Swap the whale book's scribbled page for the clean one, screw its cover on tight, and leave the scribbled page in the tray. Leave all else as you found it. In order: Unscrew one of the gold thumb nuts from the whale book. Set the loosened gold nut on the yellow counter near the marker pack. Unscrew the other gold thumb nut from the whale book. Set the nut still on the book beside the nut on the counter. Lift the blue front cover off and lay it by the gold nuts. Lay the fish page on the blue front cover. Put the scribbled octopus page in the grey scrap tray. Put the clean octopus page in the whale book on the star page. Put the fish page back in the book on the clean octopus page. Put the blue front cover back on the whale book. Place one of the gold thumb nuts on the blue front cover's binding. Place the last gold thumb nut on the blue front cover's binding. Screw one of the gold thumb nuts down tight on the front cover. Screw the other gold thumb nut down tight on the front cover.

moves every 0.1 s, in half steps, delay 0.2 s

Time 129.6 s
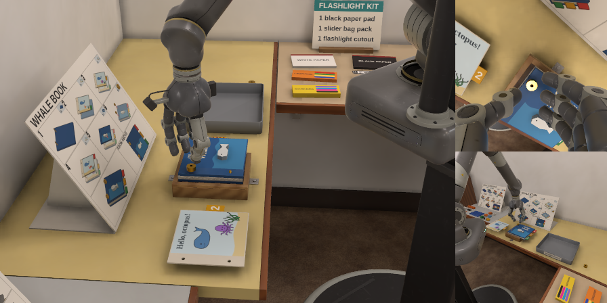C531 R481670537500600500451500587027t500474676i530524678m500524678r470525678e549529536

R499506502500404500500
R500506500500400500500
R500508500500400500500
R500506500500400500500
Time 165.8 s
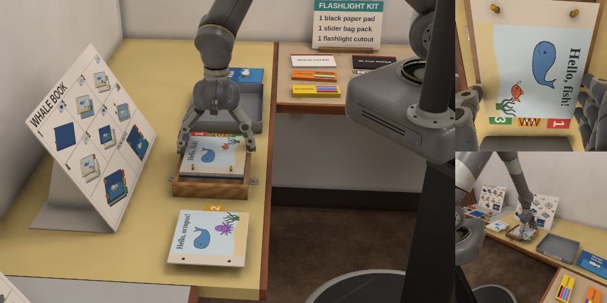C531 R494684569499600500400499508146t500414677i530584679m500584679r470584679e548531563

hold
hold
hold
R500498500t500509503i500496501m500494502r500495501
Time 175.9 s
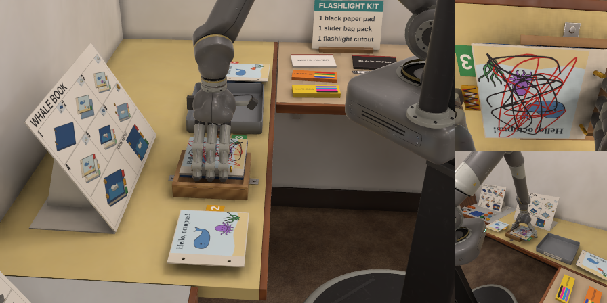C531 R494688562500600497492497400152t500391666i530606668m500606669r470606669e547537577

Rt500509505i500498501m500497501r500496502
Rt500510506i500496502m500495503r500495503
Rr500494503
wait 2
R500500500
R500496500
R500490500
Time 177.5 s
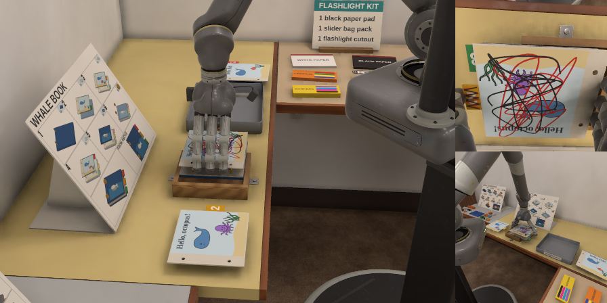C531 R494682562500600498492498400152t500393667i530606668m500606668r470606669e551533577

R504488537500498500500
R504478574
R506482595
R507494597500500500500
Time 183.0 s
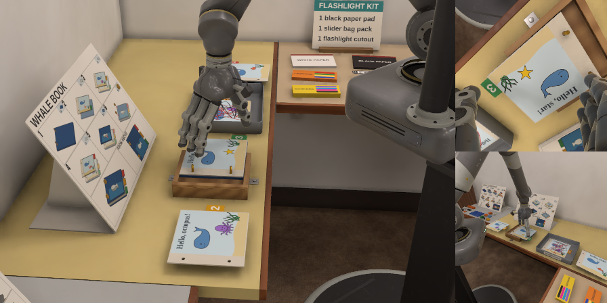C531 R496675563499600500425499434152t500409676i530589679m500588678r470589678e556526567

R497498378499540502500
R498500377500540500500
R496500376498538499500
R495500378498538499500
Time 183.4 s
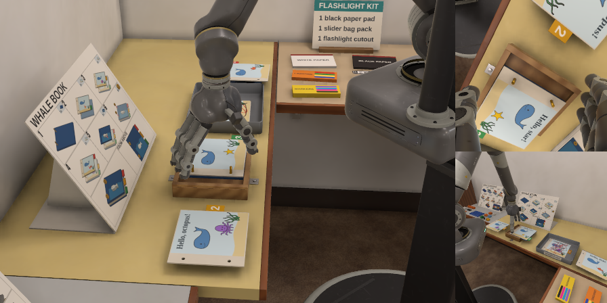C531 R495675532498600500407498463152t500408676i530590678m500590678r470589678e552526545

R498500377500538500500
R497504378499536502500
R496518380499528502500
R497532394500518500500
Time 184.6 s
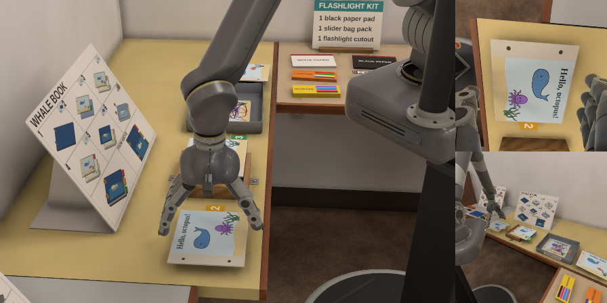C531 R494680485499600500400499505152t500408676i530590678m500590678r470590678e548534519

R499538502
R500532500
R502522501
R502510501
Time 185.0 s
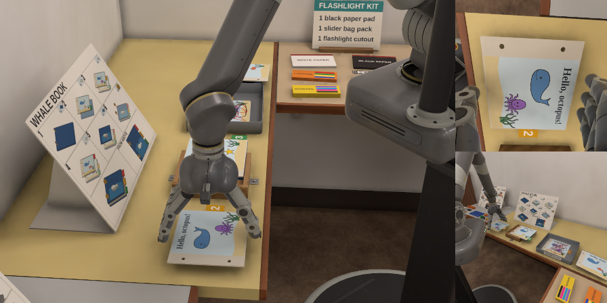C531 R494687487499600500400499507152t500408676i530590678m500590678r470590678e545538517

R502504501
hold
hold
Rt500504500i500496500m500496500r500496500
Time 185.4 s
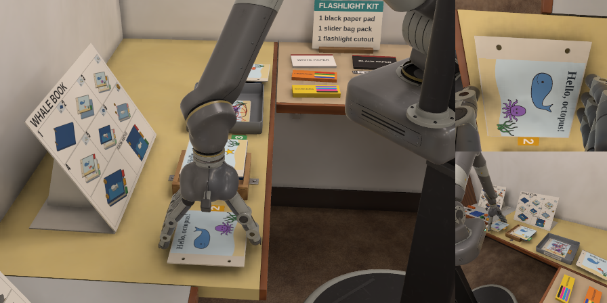C531 R494690487499600500400499507152t500408676i530590678m500590678r470590678e543540516

Rm500495500r500495500
Rt500504500i500496500
Rt500503499i500497499m500496499r500496499
Rt500504500i500497500r500497500
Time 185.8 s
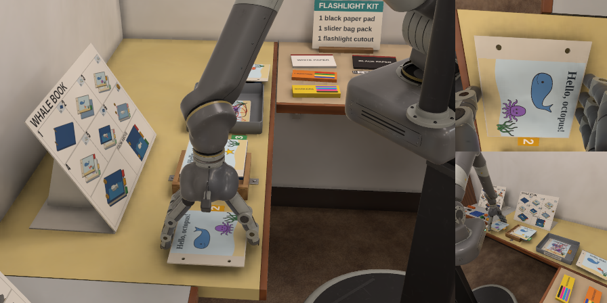C531 R494690487499600500400498507150t500412676i530585679m500585678r470585678e543540516

Rt500502501i500501500m500500501r500499500
Rt500506503i500500501m500499502r500498502
Rt500508504i500497502m500496502r500496502
hold
Rt500508502i500496501m500495501r500494501
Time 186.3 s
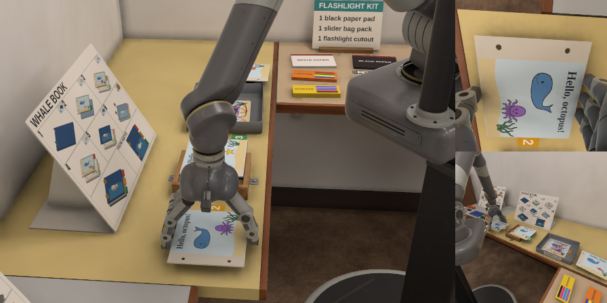C531 R494690487499600500400499507147t500414677i530585679m500585679r470584678e543540516

hold
hold
R500456509
R500418524
R501434557
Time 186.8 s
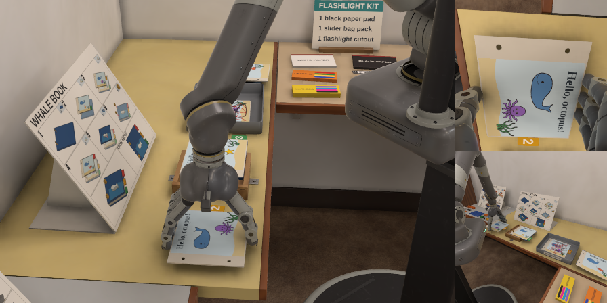C531 R494687487499600500400499507146t500414677i530584679m500583679r470583678e545538518

R502474590
R500494605
R500496609
R501496607
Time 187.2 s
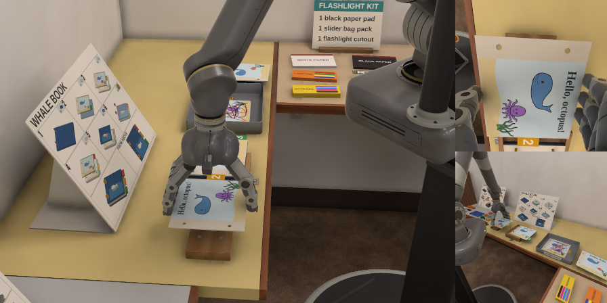C531 R494678502498600500400498507146t500414677i530584679m500584679r470583678e549531526

R501500607
R501500607e505492548
R501496606
R501496601
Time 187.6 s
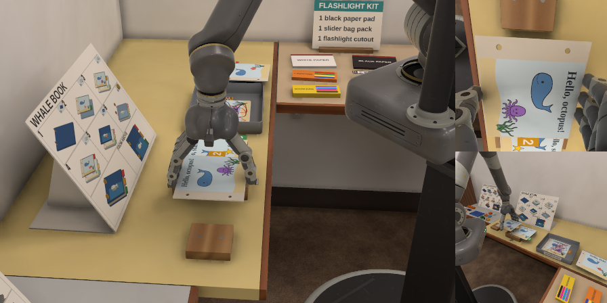C531 R494678526498600500400498507146t500414677i530584679m500584679r470583678e550528539

R501500597
R500504585
R500508570
R501512553
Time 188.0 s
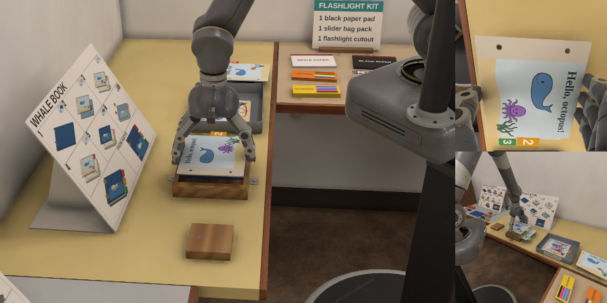C531 R494677550498600500400498507146t500414677i530584679m500584679r470583678e551527553

R502514536
R501508518
hold
hold
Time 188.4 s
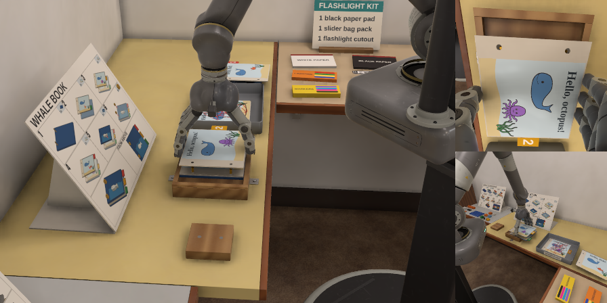C531 R494680559499600500400499507146t500414677i530584679m500584679r470583678e550529557

hold
R499500497
R499502497
R499506497
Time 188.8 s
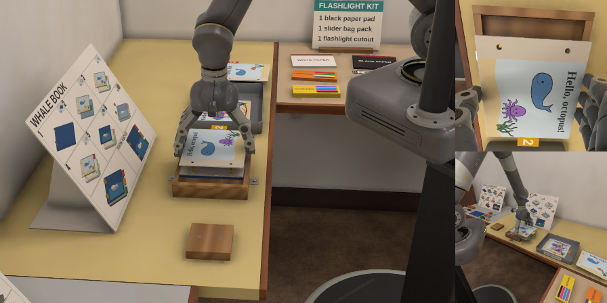C531 R494680559498600500400498507146t500414677i530584679m500584679r470583678e550529557

R500510500
R500506500499500502500
R500502500
hold
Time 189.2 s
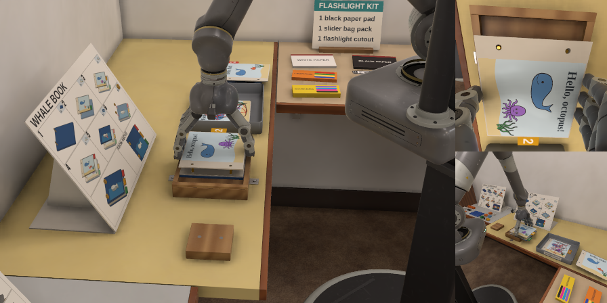C531 R493682559498600500400498507146t500414677i530584679m500583679r470583678e549530558

hold
R502506501503500499500
R502510501504500500500
R500508500
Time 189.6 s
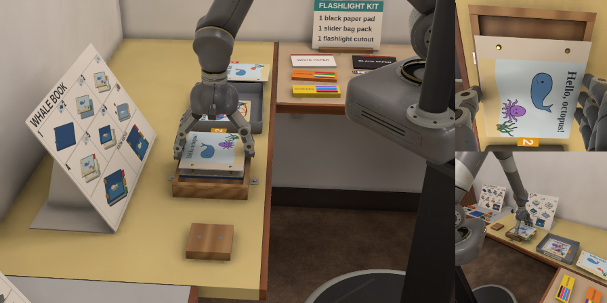C531 R493682559498600500400498507146t500414677i530584679m500583679r470583678e549530558

hold
Ri500498500r500494502
hold
R500500500
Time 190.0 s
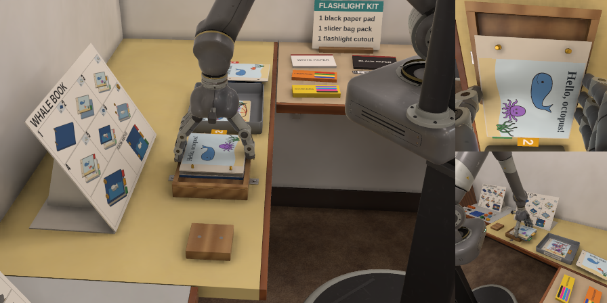C531 R494683559498600502400498507146t500414677i530584679m500583679r470583678e548530556

R500504500498500499500
R500510500496500500500t500506502m500497501r500495502
Rt500502500i500499500m500499500r500498500
Rt500499500i500501500m500501500r500501500
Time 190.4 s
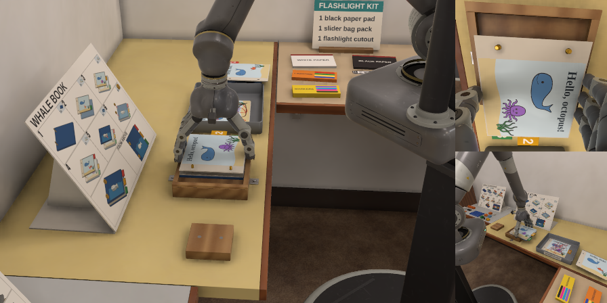C531 R494684559498600500400498507146t500414676i530584678m500583679r470583679e547531558

Rt500498500i500503500m500502500r500503500
R502504501t500497500i500504500m500504500r500504500
Rt500497501i500505500r500504500
Rt500496500i500503500m500503500
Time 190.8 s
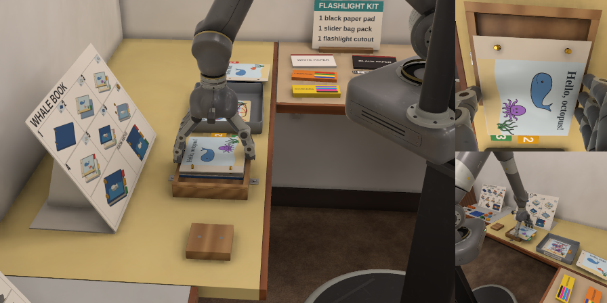C531 R493684559499600500400499507150t500412676i530586678m500585678r470586678e547531558

Rt500497500
hold
hold
hold
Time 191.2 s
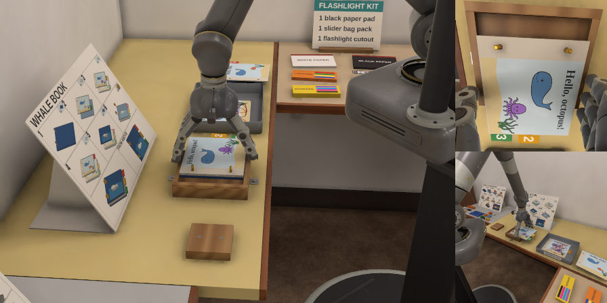C531 R494684559499600500400499507152t500406676i530590678m500589678r470589678e547531558

R505464524t500502501
R509434554t500503501
R516450588497500501500t500502500
R519484616496502500500
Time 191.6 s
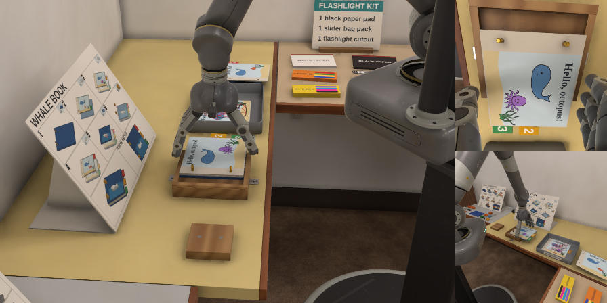C531 R494677564498600500400498507152t500408676i530590678m500589678r470589678e553527561

R518500626
R520500627498500499500
R520500627498500499500
R520502627498502499500
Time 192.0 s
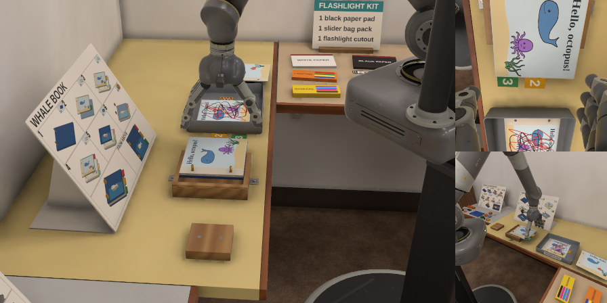C531 R498675588498600498400498508152t500409676i530590678m500589678r470589678e557527572

R520500627497502501500r500501500
R521500625
R519500624497502501500
R518500626
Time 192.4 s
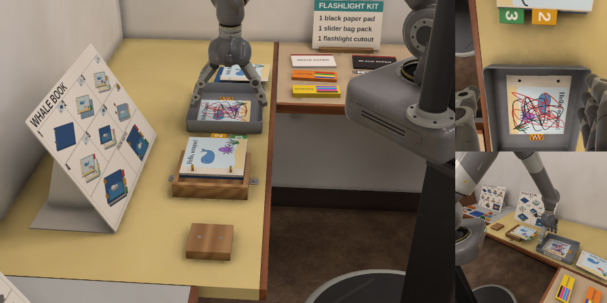C531 R502675616498600496400498508152t500409676i530590678m500589678r470590678e561531587

R520500627498500499500
R521500625498500499500
R519500624
R518500626499502502500
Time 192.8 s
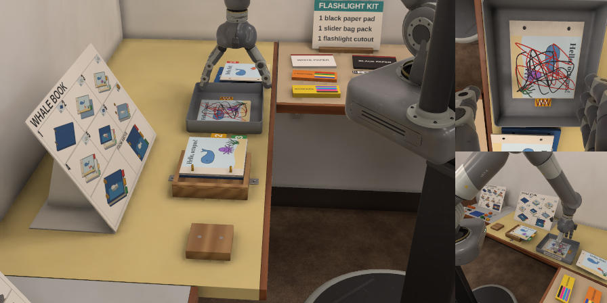C531 R507675645498600493400499509152t500409676i530590678m500589678r470590678e565538602

R520500627497502501500
R521504625
R519514620
R515524609
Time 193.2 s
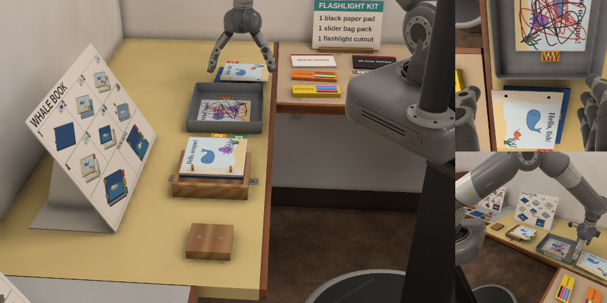C531 R511675673498600491400499510152t500409676i530590678m500589678r470590678e567551615

R510520570
hold
R499496502502500501500
hold
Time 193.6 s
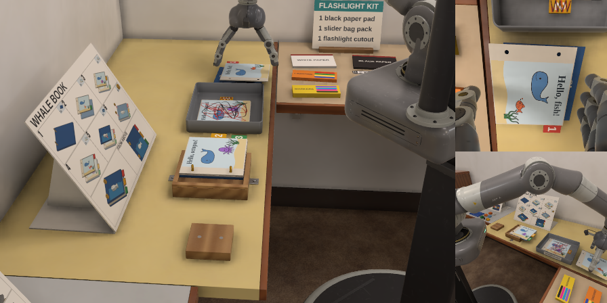C531 R514679692498600490400499510152t500409676i530590678m500589678r470590678e567568625

hold
R500512504
R499522508
R499536508500498500500
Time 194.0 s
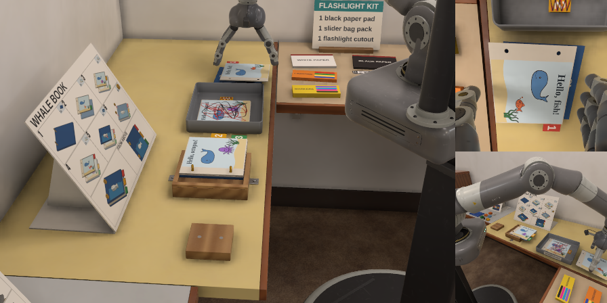C531 R514680692498600491400499510152t500409676i530590678m500589678r470590678e567569626

R498538504
R500532500
R501522498
R501514498
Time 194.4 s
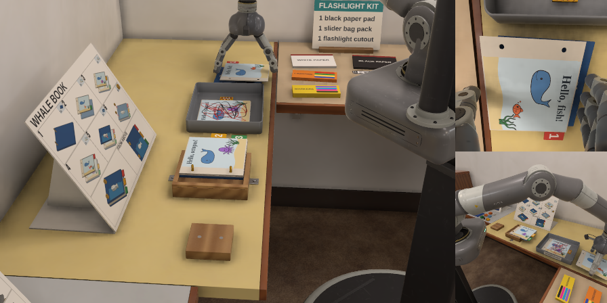C531 R514687694498600491400499509152t500409676i530590678m500589678r470590678e566574627

hold
hold
Rt500504500i500496500m500496500r500496500
Rt500505500i500495500r500495500
Rm500496500r500495500
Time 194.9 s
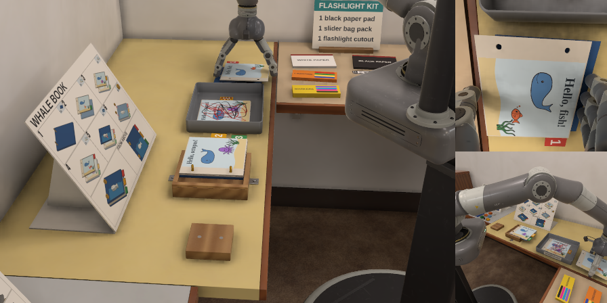C531 R514689693498600491400499509152t500409676i530590678m500589678r470590678e566576627

Rt500504500i500496500m500496500r500496500
Rt500502501i500500501m500499500r500500501
Rt500505502i500498501m500499501r500499501
Rt500509503i500497501m500498501r500497501
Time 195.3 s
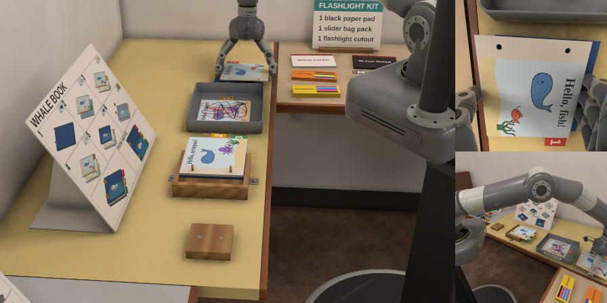C531 R514689693498600491400499509147t500413676i530584678m500584678r470584678e566576627

Rt500508503i500496501m500496502r500496501
Rt500508502i500495501m500495501r500495501
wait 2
R499458488
R496422470
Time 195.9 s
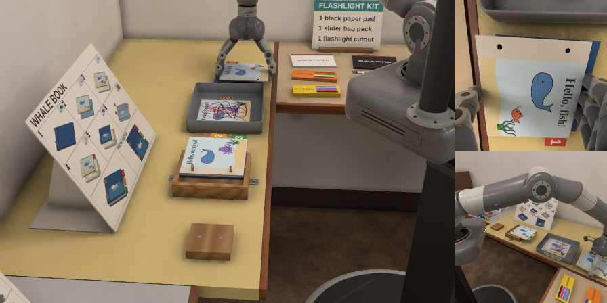C531 R514689693498600491400499509146t500415677i530584679m500584679r470584679e566576627

R490438434502500501500
R485480406
R482498393501500498500
R482496392503500499500
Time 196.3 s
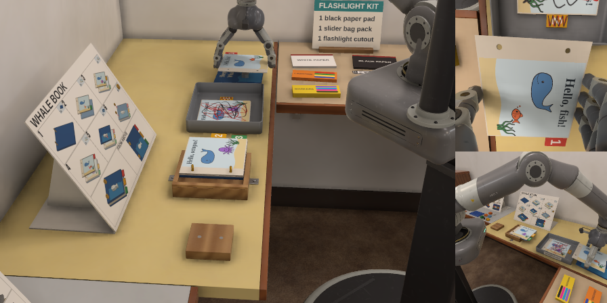C531 R512678680497600492400498509146t500415676i530584679m500584679r470584679e567558620

R485496391
R484498392501498498500
R483500394501498498500
R482498392
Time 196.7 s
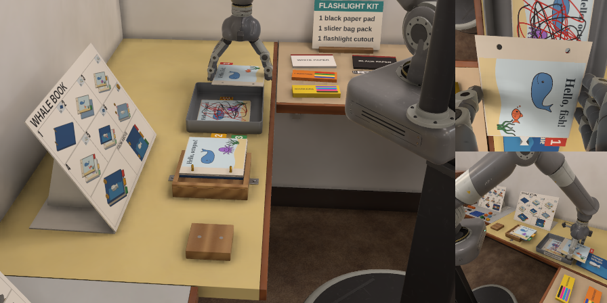C531 R508678656498600494400498508146t500415676i530584679m500584679r470584679e565545609

R484498392502500501500
R483498394
R484498392501500498500
R483498394
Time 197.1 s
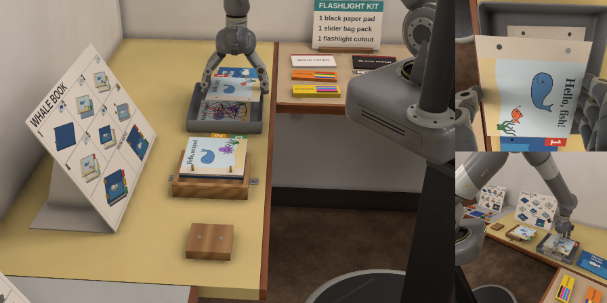C531 R505678635497600496400498508146t500415676i530584679m500584679r470584679e563538600

R482498393500498500500
R484498392502498501500
R484498392
R484498392501500498500
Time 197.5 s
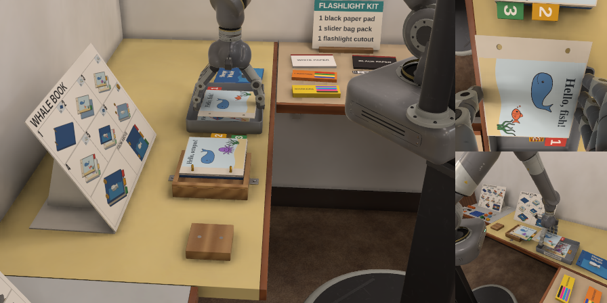C531 R501677611498600497400498508146t500415676i530584679m500584679r470584679e560532588

R483500394501500498500
R484500392
R484498397502498501500
R485498401
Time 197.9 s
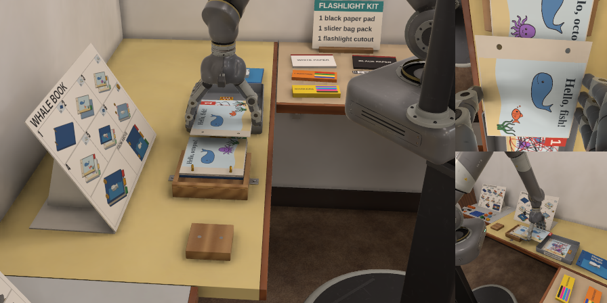C531 R498677586499600498400499508146t500415676i530584679m500584679r470584679e556529575

R486502413
R489510427500500500500
R493514447
R495512463500500500500
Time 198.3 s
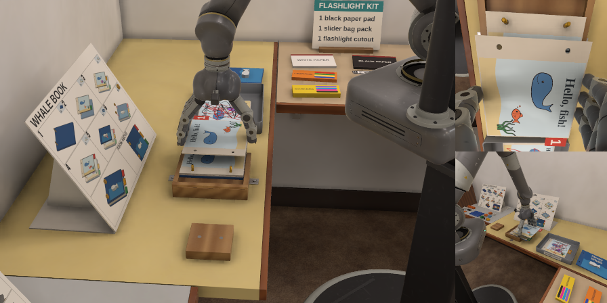C531 R495678565498600500400498507146t500415676i530584679m500584679r470584679e553527563

R497508483
R499502497
hold
hold
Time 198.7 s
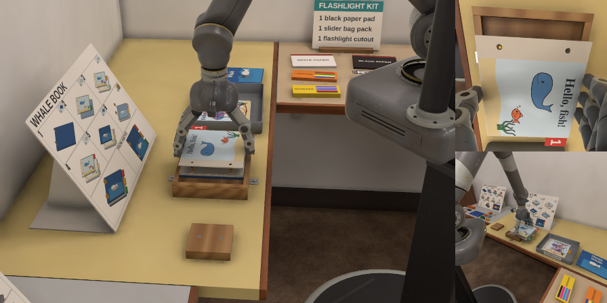C531 R493680559498600500400498507146t500415676i530584679m500584679r470584679e550529558

R501502498
R498504499502500501500
R498506499
R500508500
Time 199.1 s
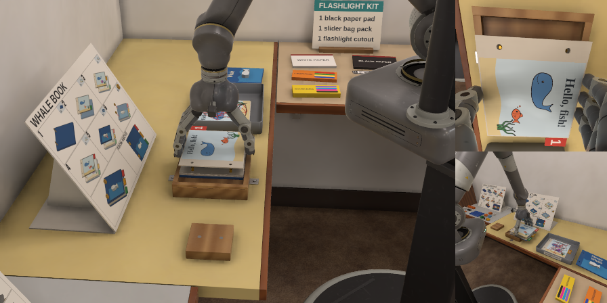C531 R493680559498600500400498507146t500415676i530584679m500584679r470584679e550529558

R502506501
hold
hold
hold
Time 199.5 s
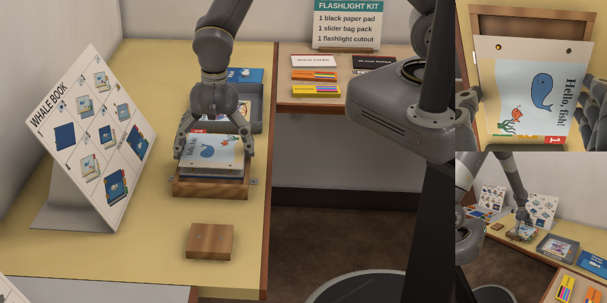C531 R493682559498600500400498507146t500415676i530584678m500584679r470584679e549530558

R502500501
hold
hold
hold
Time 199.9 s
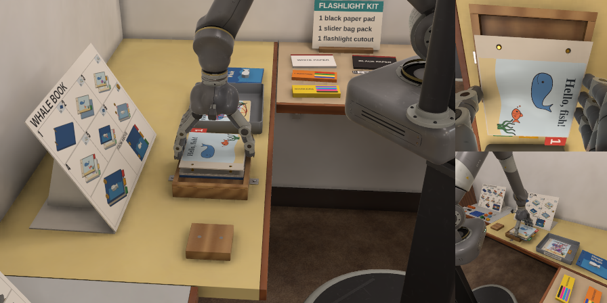C531 R494682559498600500400498507146t500415676i530584678m500584679r470584679e549530558

R502500501
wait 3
R500506500502500501500
R498510499504500500500
R498508499
